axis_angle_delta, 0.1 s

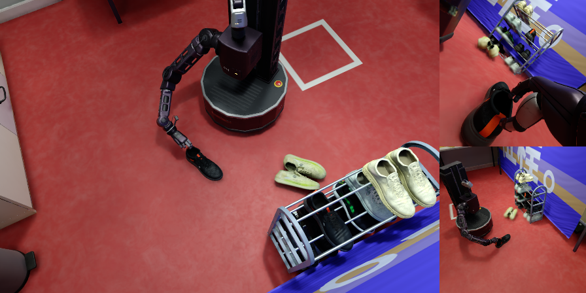R 493 -77 130, 4 34 -94, 12 93 35, 40, tips 12 13 105, 20 65 105, 5 66 105, -8 34 55, -18 33 50. Base. Camera 960 603 1743, -31 -29 -90, -56 82 -7

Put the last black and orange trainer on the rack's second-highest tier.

position: 0.2 0.3 -3.2; rotation: 0.32 -0.42 -0.85 0.4; gripper: 3.0; thumb: 0.0 0.6 0.0; index: 0.0 -0.5 0.0; middle: 0.0 -0.4 0.1; ring: 0.0 0.0 0.0; little: 0.0 0.0 0.0
base: 0.0 0.0 0.0
